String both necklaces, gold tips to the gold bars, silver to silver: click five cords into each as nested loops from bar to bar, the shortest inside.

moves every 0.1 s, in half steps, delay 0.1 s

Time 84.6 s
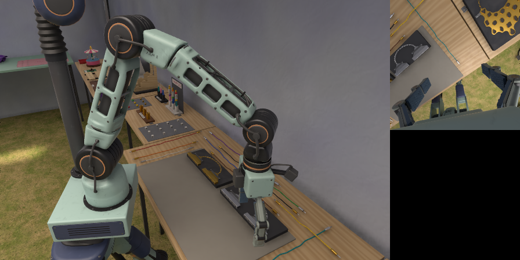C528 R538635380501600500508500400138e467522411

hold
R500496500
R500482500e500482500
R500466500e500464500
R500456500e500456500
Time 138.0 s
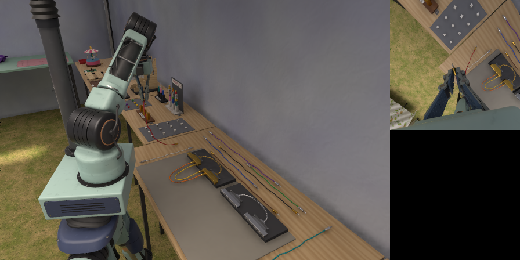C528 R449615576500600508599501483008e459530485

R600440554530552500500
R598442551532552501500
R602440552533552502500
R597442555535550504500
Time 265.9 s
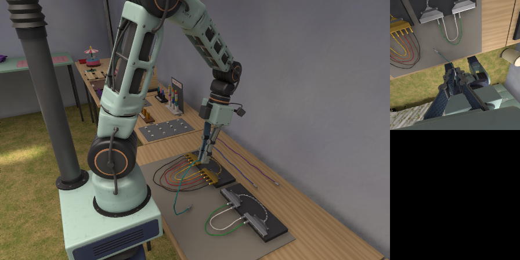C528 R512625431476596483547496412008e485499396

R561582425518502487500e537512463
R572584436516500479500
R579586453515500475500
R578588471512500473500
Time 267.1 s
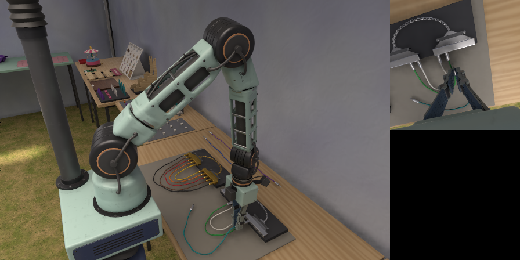C528 R539680422500600500546500411008e521526406

R501500501
hold
hold
R510504498
R520510496
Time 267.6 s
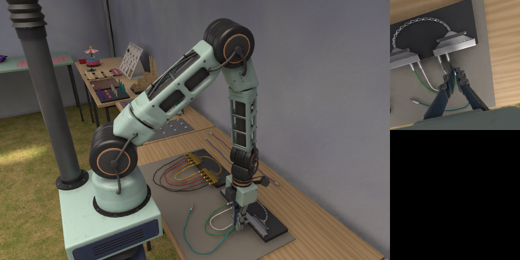C528 R541681421500600500546500411008e522526406

R529514494
R531514496
R527508500
R521502506
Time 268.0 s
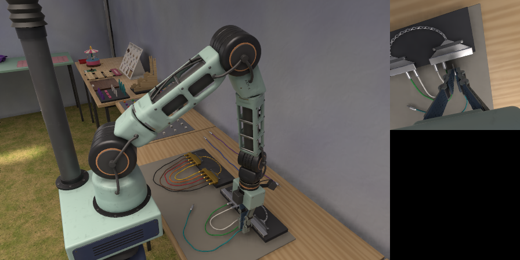C528 R546683421500600500546500411008e525530403

R519500509
R517500511
R520498510501500496500
R526498513
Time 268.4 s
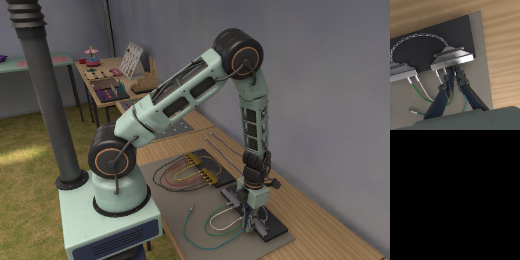C528 R549683422500600500546500411008e526531403

R528498514503500494500
R530498517505500491500
hold
hold
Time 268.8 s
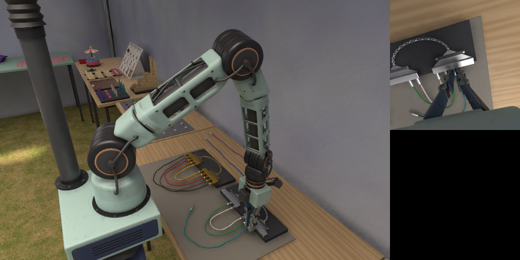C528 R551683423501600500546500411008e527531404

R512498505501500499500
R500498500500500500500
R497498497500500500500
hold
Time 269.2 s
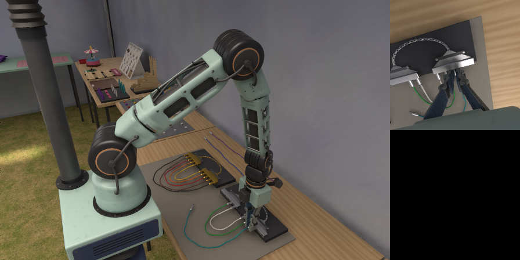C528 R551683423500600500546500411008e527531403

hold
R497498497500500500510
R497498497500500500505
hold
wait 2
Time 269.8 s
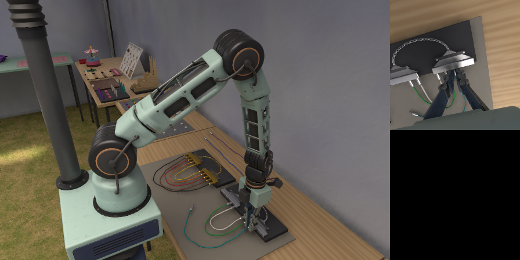C528 R550683423500600500546500411012e526531403

hold
R500492503
R499478501
R486464509500494500503
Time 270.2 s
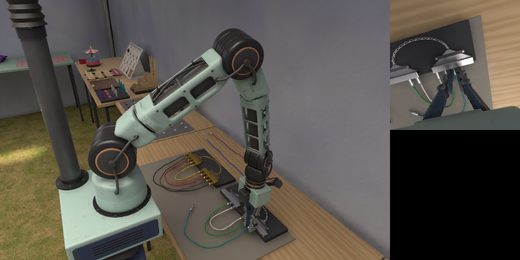C528 R550682423500600500546500411013e525529402

R461454521500484500500
R434454537500474500500
R413464550500464500500
R403480558499460501500
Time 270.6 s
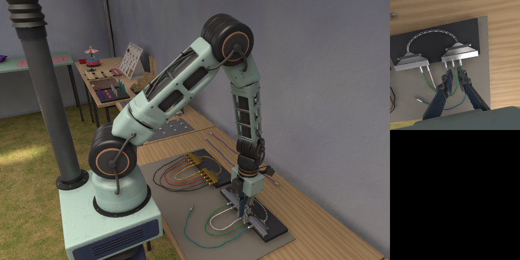C528 R540672429501600500559500419016e516520407

R399490559499458501500
R399498557499458501500
R399506557501458501500
R405514556501462501500
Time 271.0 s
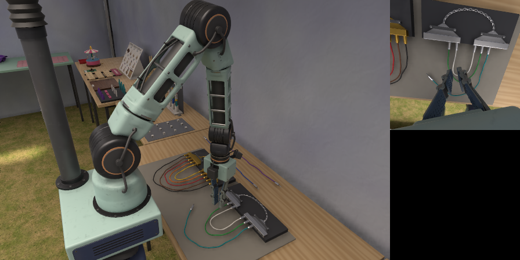C528 R518670442501600500582499442016e505516422

R412518552500464500500
R425518543499470501500
R450512528499480501500
R475506515501490501500
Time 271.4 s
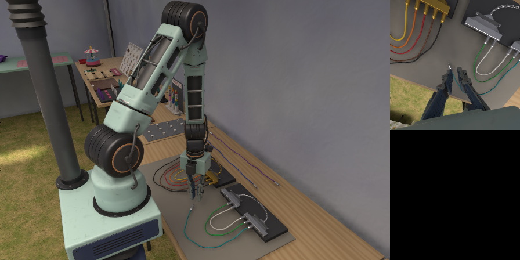C528 R500674452500600499593499464016e495518437

R490502505501496501500
R497502500
hold
hold
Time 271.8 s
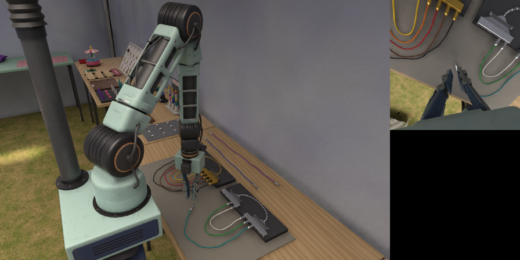C528 R498674454500600500594500467016e494518438

R501508496
R501520493
R501534490
R502544489
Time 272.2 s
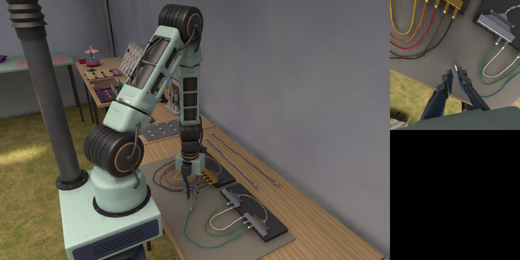C528 R498677453500600500594500467016e494522442

R501540490500498500500
R501530496
R503524497
R501518499
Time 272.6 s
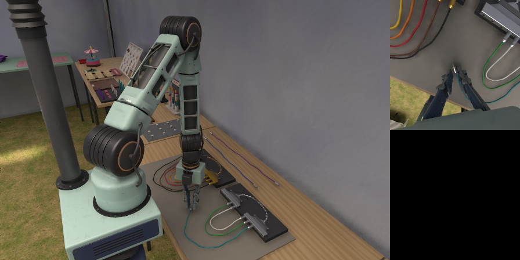C528 R498686451500600500595500467016e493529449

R500510500
hold
R499504499500500500492
R499504499500500500492
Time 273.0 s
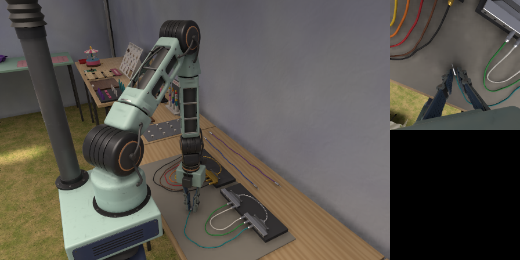C528 R499687451500600500595500467016e492530451

R500504500500500500492
R500502500500500500488
hold
hold
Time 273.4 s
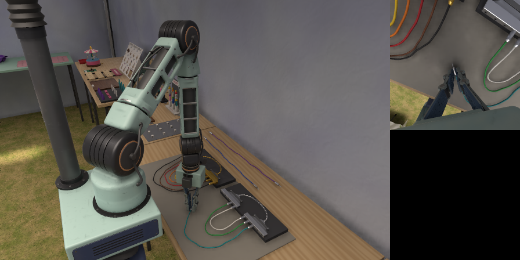C528 R498687451500600500595500468008e492530451

hold
hold
R503486500500502500500
R509472502500510500500
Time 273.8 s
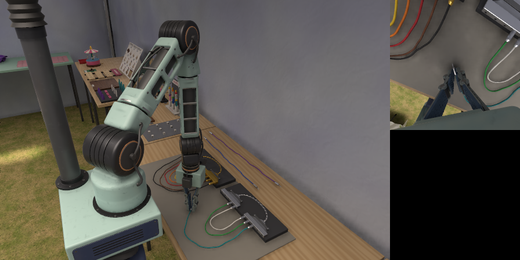C528 R499686451500600500594500467008e492529450

R536468508500536500500
R563474517500562500500
R580484522499576501500e572498433
R582490521500578500500e561508448
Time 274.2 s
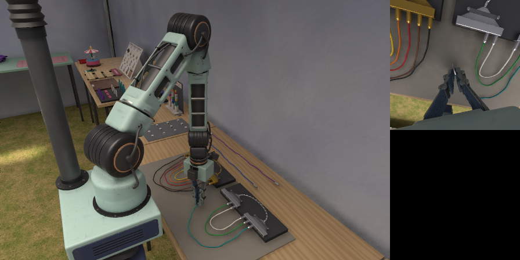C528 R513680454500600499568500427008e504525437

R564496516500562500500e537508469
R542498511501542499500
R519498506501520499500
hold
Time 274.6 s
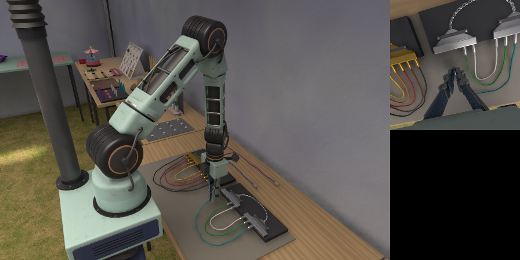C528 R521680456500600500547500412008e509526433

hold
hold
R510506498
R521512495
R529514494
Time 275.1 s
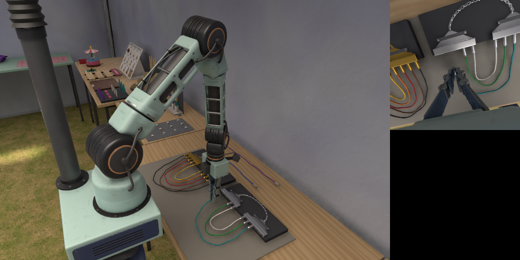C528 R522681456500600500547500412008e510528432

R534514496
R528508502
R521504506
R519500509
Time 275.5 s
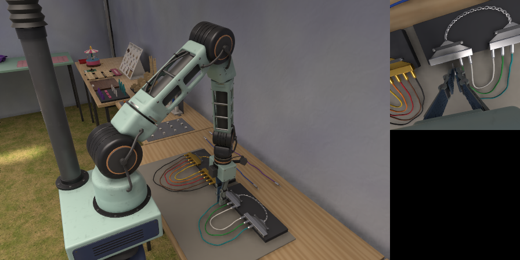C528 R529683456500600500547500412008e515531430

R519500509
R520500510501500499500
R525500515504502496500
R526498513504502493500
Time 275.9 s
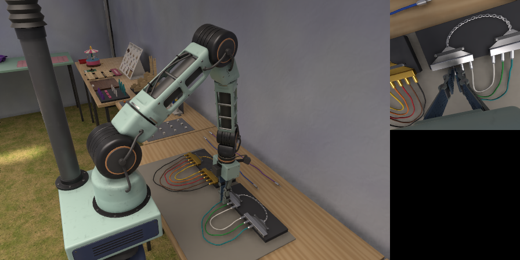C528 R531683457499600500547500412008e516532430

R530498517504500493500
R530498517504500493500
R522498512
R507498504503500497500
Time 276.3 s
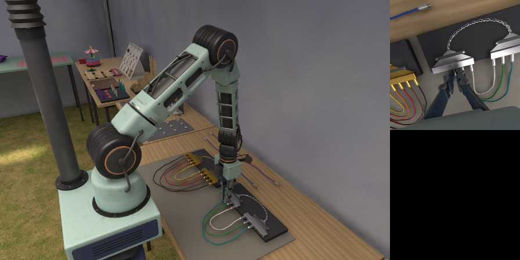C528 R533683458501600500547500412008e516532430

R496498499500500500500
R494498497
hold
hold
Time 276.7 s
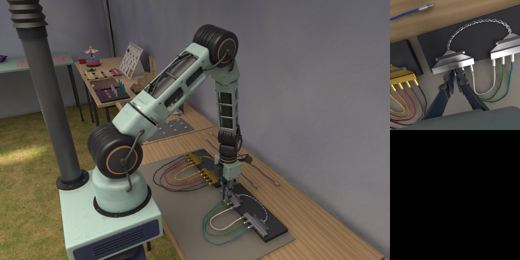C528 R533683458501600500547500412008e516532430

R494498497500500503510
R494498497500500503505
hold
R500500500
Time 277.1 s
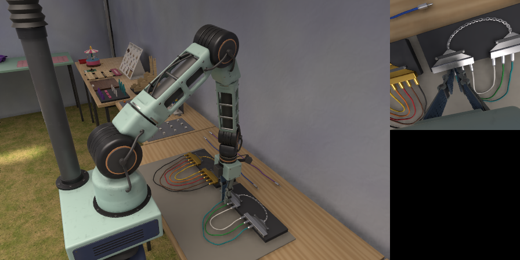C528 R532683458500600500547500412013e516532429

R500494500
R500478500
R512464508500514500503
R532456521499538499500
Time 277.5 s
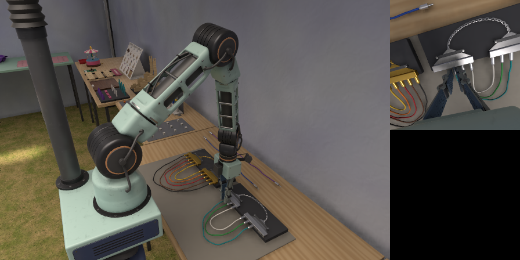C528 R533679458500600500543500410015e515529427

R550462535500560500500
R564474545500574500500e506510508
R571488549499582501500
R571496549500584500500
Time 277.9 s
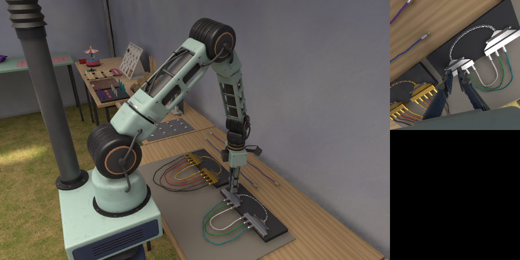C528 R544673466500600500500500400016e515530429

R570502551500584497500
R571508549500582497500
R569512547500578500500
R566514544500576500500
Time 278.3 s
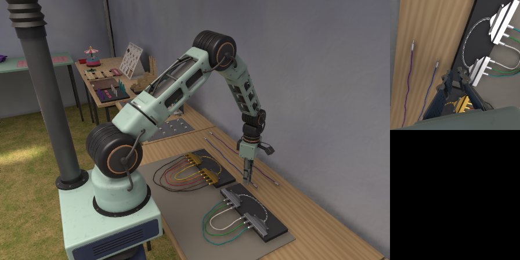C528 R560673476500600500441499420016e517540438

R553512537500562497500
R534510525500540497500
R518504513501522499500
hold
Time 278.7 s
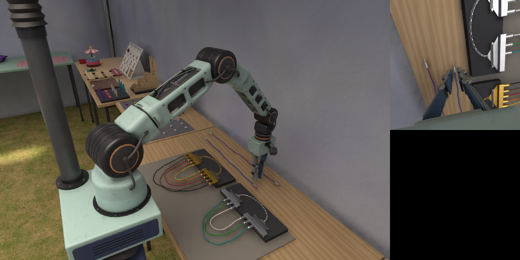C528 R570676483499600499414499449016e518549443

R501500499
hold
hold
R499510501
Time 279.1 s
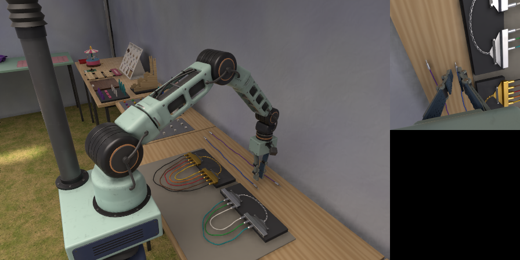C528 R570676484499600500413500451016e518549443

R496522504500504500500
R490536507500506500500
R489544509500506497500
R492542506
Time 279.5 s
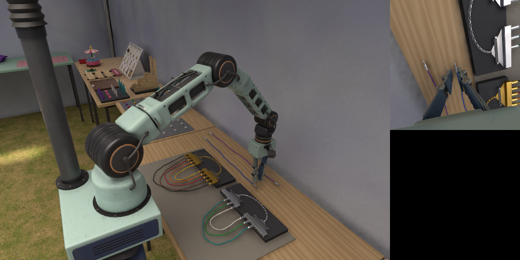C528 R569682485500600500411500454016e518553446

R496532504500504500500
R499524501
R499518501
R500510500
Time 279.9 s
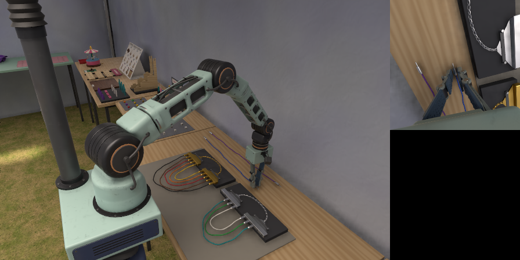C528 R568688485500600500410500456016e518557447

hold
R500506500500500500484
hold
hold
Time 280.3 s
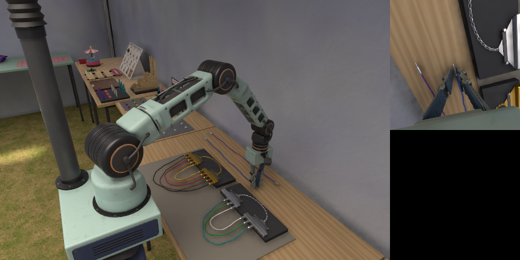C528 R569688486501600500410501456010e518557447

hold
hold
hold
R496488499
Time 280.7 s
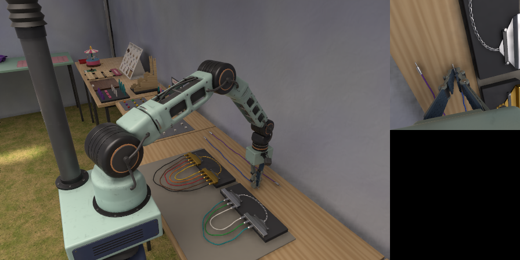C528 R569688486501600500410501456008e518557447

R496464499499496501500e499472486
R500424500500484500500e495448479
R503392500500474500500
R500376500501464501500
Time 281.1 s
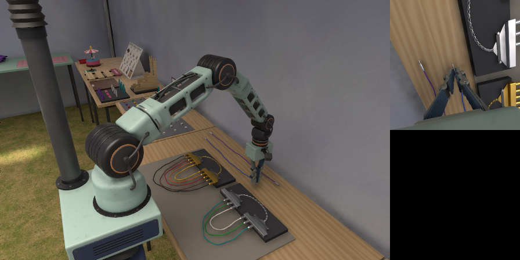C528 R568677485501600500414501449008e516546443

R500368500499458501500
R501362499499456501500
R500366500499456501500
R500364500499456501500
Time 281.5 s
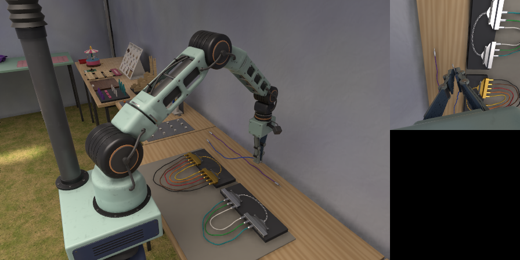C528 R568644486501600501437501422008e511530435

R501364499499456501500
R501364501500456500500
R499368507500456500500
R487378535503456497500
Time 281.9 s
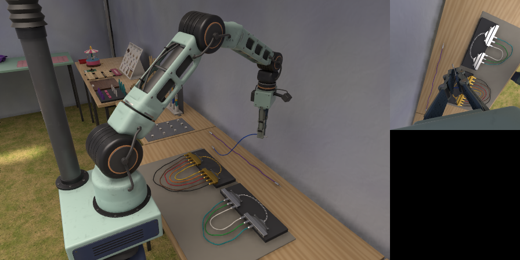C528 R568618486501600501463501407008e505520428

R476400568505458494500
R466422596509464490500
R459440612515468484500
R455444617519468479500e471490514
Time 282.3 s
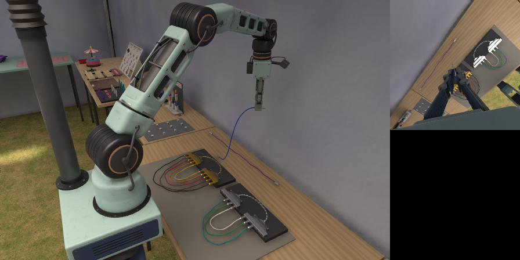C528 R561596505508599509496509401008e500518431

R455444614522468479500e472488510
R457444612523468481500
R455444614525468479500
R455444614524470476500
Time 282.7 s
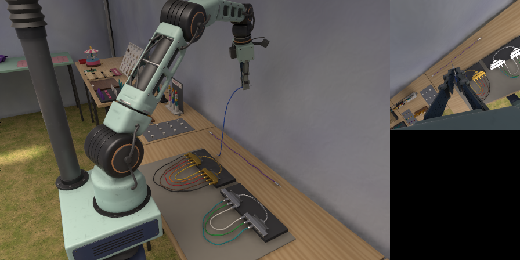C528 R551583530519594528522523405008e494516435

R457444609523470478500
R459448604523472481500
R464454592522476482500
R475466566518482484500
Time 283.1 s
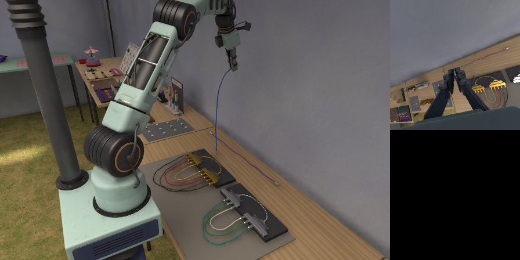C528 R543573550525586545543532415008e489517440

R482478540515488487500
R492490517
R499496504504498498500
hold
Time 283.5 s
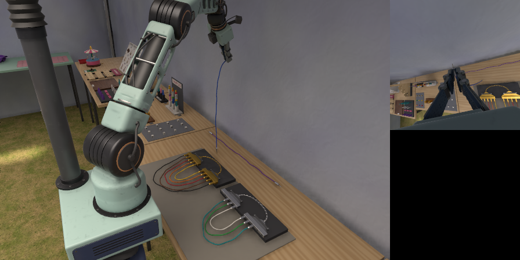C528 R540568558528579554552535422008e488516439

hold
hold
R500490497503500500500
R498478496504500498500
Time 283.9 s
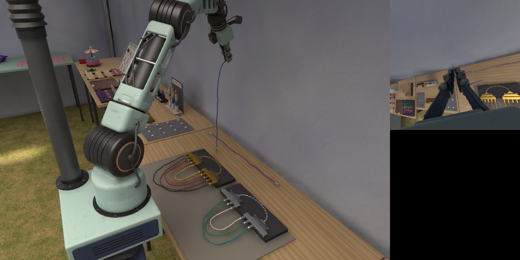C528 R540568558528579554552535422008e488515438

R497460489
R494452480
R493452472496500502500
R491456465492500503500
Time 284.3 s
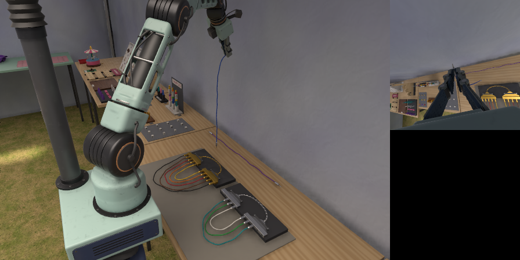C528 R539558554528579555552536423008e486512435

R488474457487500505500
R484488450483502506500
R480496439481502509500
R480500430476500511500
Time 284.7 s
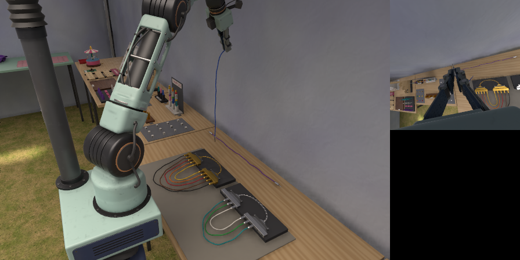C528 R536555545526584547550530419008e484510432

R480502419475500512500
R476504410474500514500
R472504401474500514500
R470504394472500513500
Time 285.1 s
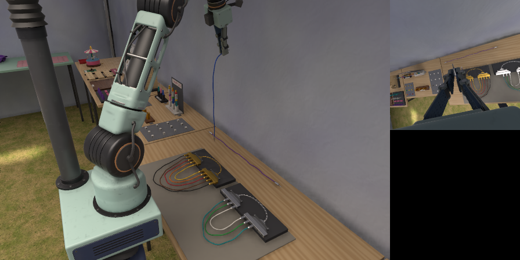C528 R531555527518593532548520415008e482505425

R470504388470500515500
R468504387468500517500
R471506392471500517500
R473506399472500515500
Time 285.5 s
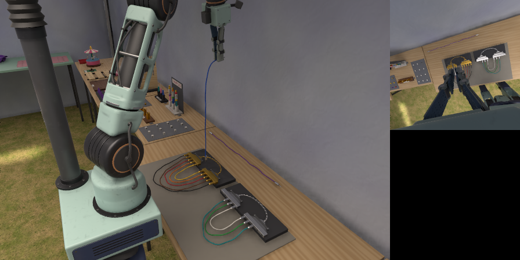C528 R524556503507599512547507412008e479501417

R475506409475500515500
R480512419481500512500
R481530429485500511500
R483546436488500508500
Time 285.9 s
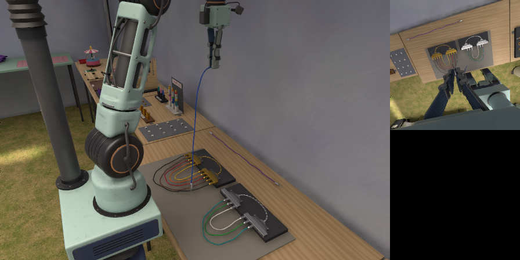C528 R519558484497600497547498412008e475498411

R486558447489500506500
R488562457490500507500
R492550468490500507500
R495534476490500507500
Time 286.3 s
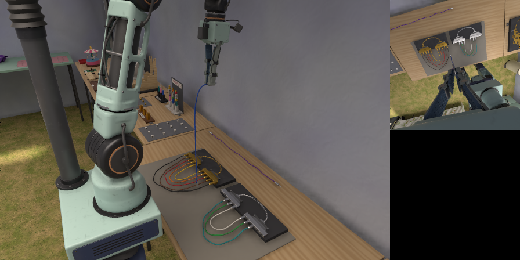C528 R516571473492599489547494412008e473497408

R498518487493500505500
hold
hold
hold
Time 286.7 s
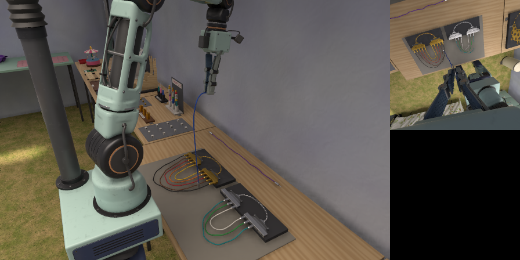C528 R515574471489598485547492412008e474497408

R500500500
R499502499499500501500
R493510490493500505500
R485524481486500509500
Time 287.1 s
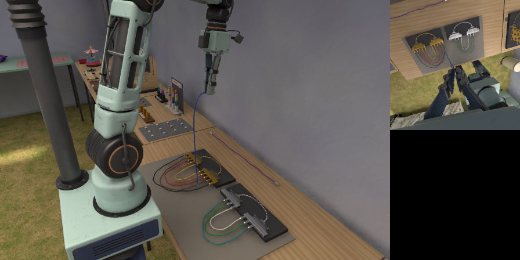C528 R515575470488598483547491412008e475498409

R469546463482500513500
R457566444481500515500
R457576425482500513500
R465584414485500513500
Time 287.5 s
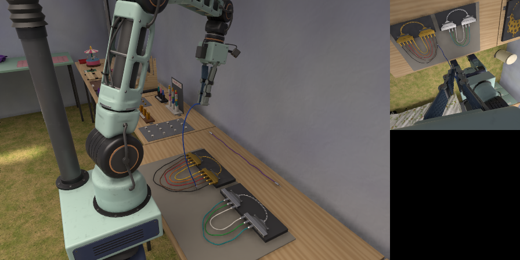C528 R508586460479594472548485414008e475498409

R481586412492502514500
R495590405496502516500
R512588405505502513500
R526586407512504508500
